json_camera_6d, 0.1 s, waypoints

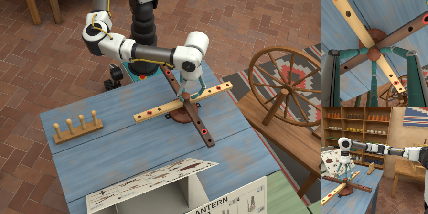R 107 -46 1335, -5 56 83, 61 -64 47, 39, tips 0 -26 198, 21 12 198, -23 12 199. Base. Camera 1187, 5 -56 -83
{"arm": {"position": [0.107, -0.046, 1.335], "rotation": [-0.789, -0.530, 0.311, 0.612, -0.638, 0.468], "gripper": 0.039, "thumb": [0.000, -0.026, 0.198], "index": [0.021, 0.012, 0.198], "middle": [-0.023, 0.012, 0.199]}, "base": [0.000, 0.000, 0.000]}

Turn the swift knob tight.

{"arm": {"position": [0.107, -0.046, 1.335], "rotation": [-0.971, -0.221, 0.093, 0.235, -0.799, 0.554], "gripper": 0.042, "thumb": [0.000, -0.026, 0.198], "index": [0.024, 0.014, 0.199], "middle": [-0.025, 0.013, 0.199]}, "base": [0.000, 0.001, 0.000]}
